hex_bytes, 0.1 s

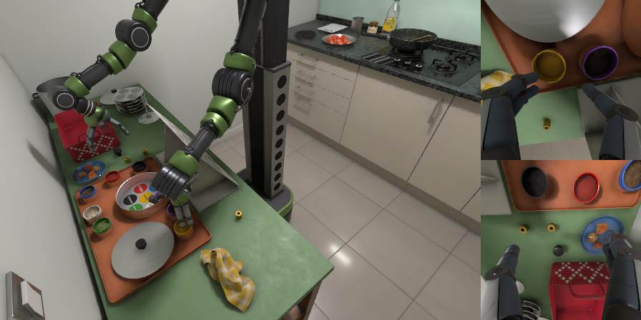R -587 615 838, 0 100 0, -76 0 -65, 126, tips 0 -75 146, 12 74 147, -12 74 147. L -229 690 506, 0 100 0, -31 0 95, 68, tips 0 43 146, 12 -42 147, -12 -42 147. Base. Camera 1627, -4 67 74, 100 6 0

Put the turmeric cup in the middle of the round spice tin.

8008008008008008000008008008008008008008008008008257DD7FE7FF7FA71D75D800800800800800800800800800800800800
